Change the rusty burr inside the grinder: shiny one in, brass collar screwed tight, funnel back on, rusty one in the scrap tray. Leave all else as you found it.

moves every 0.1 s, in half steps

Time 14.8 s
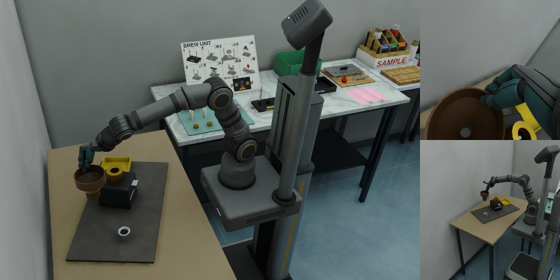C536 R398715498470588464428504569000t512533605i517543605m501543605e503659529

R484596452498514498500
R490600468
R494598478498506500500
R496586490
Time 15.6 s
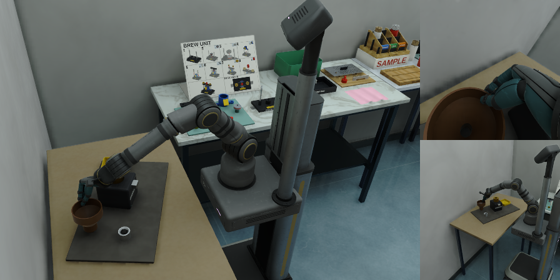C536 R396741490468588465433505574000t512533605i517543605m501543605e495667518

hold
Rt502525489m503491495
hold
hold
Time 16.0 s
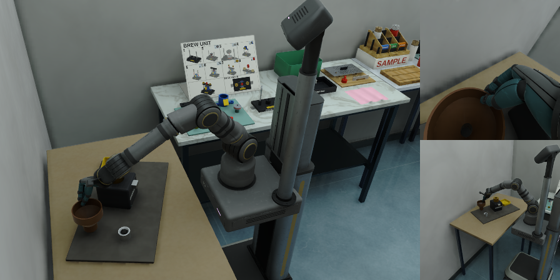C536 R396741490468588465433505574000t512533605i517543605m502543605e495667518

hold
R498496502
hold
hold
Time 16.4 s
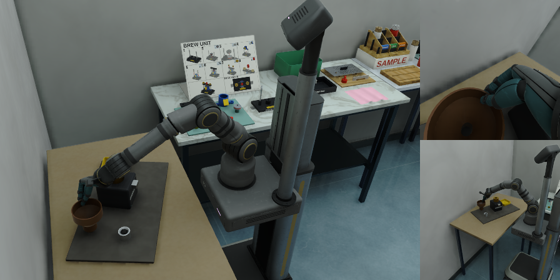C536 R396741490468588465433505574000t512533605i517543605m503544605e495667518

hold
R500506502500500498500
R500512502498500496500
R500516502498500494500
R500516502
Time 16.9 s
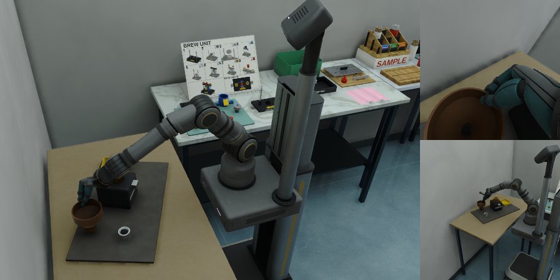C536 R396742490469589465433506574000t512533605i517543605m503544605e494668518

hold
hold
R500500500
hold
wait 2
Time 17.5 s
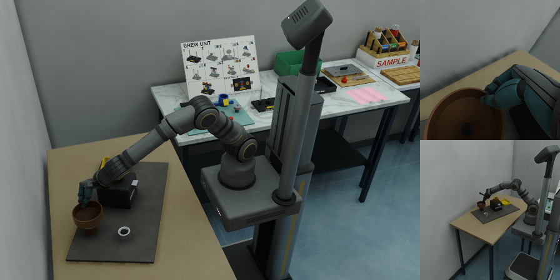C536 R396744490471589465433507574000t512533605i517543605m503544605e494668518

Rt501522490i500489495
Rt501518493i500495498m501494497
Rt500499500i501513503m500506501
Rt500478502i502532502m501527503
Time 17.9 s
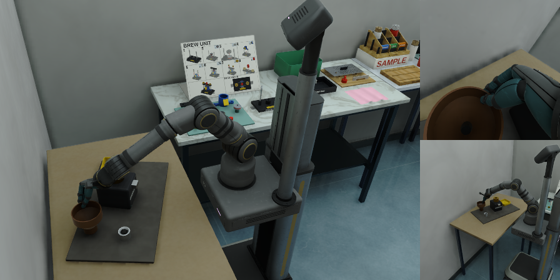C536 R396744490471589465433507574003t512533605i518550607m503548606e494668518

Rt500462501i502535501m501539501
Rt501465500i502532497m503535499
Rt501474496
Ri500510497m502510497
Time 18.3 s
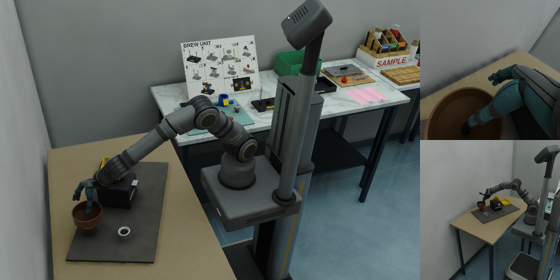C536 R396744490471589465433507574079t513494605i520587605m505586606e494668518

hold
hold
R500480502t500506501i500495501m500498500
R500458502500502498500t500509501i500492501m500494500
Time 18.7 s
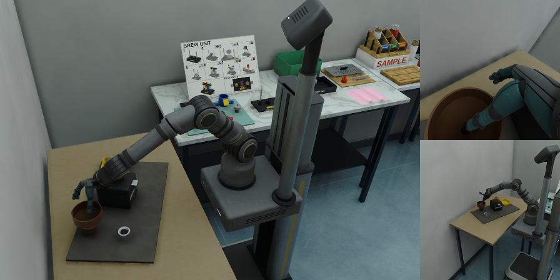C536 R396743490471589465433507574080t513493604i520586605m506588605e494668518

R502432506500506496500i500493501
R508424514502512494500i500495500m500495500
R516432522504522490500i500499500m500499500
R524450532506532486500t500508501i500496501m500496501
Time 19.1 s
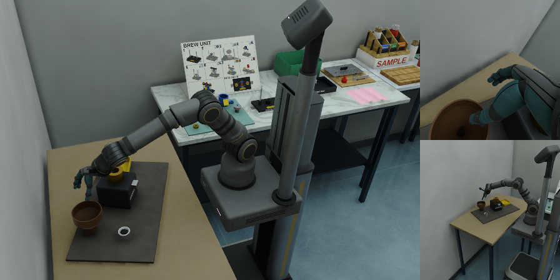C536 R397731493471590468440509580069t513499604i520580605m506583605e496665521

R528466536506540482500t500501500i500499500m500497500
R528474538506542482500t500499500
R528476538506542482500
R526478538506542482500
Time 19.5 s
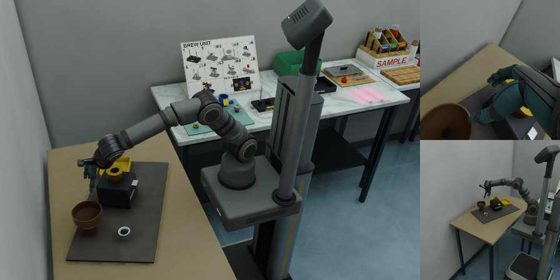C536 R402727499474594477460511591066t513501605i520579605m506579605e496666520

R526478540506542480500
R526480538506542480500
R526480538506540480500
R526480538508540480500
